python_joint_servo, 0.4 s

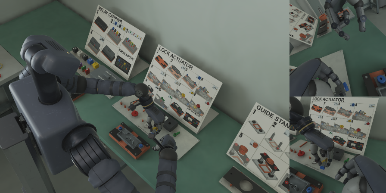R joints 18 55 -46 118 58 -38 39, 421 -111 122, -18 56 -81, 95 31 0, 14, tips 15 26 124, 15 67 125, 6 43 74, -10 40 66, -21 39 60. L joints 36 21 -53 87 62 -63 -21, 482 -3 60, -15 -6 -99, -39 92 0, 6, tips 15 -32 124, 16 -61 125, 7 -44 66, -10 -40 58, -21 -39 53. Torso joints 846. Camera -113 -804 1388, 38 56 -73, 82 -57 -1
right.servo_j([0.308, 0.961, -0.802, 2.064, 1.020, -0.656, 0.677])
right.gripper.move(0.014)
right.move_thumb(0.015, 0.026, 0.124)
right.move_index(0.015, 0.067, 0.125)
right.move_middle(0.006, 0.043, 0.074)
right.move_ring(-0.010, 0.040, 0.066)
right.move_little(-0.021, 0.039, 0.060)
left.servo_j([0.621, 0.367, -0.919, 1.527, 1.078, -1.108, -0.373])
left.gripper.move(0.006)
left.move_thumb(0.015, -0.032, 0.124)
left.move_index(0.016, -0.061, 0.125)
left.move_middle(0.007, -0.044, 0.066)
left.move_ring(-0.010, -0.040, 0.058)
left.move_little(-0.021, -0.039, 0.053)
torso.move(0.846)

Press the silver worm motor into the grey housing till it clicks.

right.servo_j([0.308, 0.962, -0.802, 2.064, 1.022, -0.655, 0.676])
right.move_thumb(0.014, 0.026, 0.124)
left.servo_j([0.728, 0.370, -0.986, 1.411, 1.409, -1.374, -0.986])
left.gripper.move(0.000)
left.move_thumb(0.017, -0.046, 0.120)
left.move_index(0.018, -0.047, 0.121)
left.move_middle(0.007, -0.045, 0.062)
left.move_ring(-0.011, -0.041, 0.056)
left.move_little(-0.021, -0.040, 0.052)
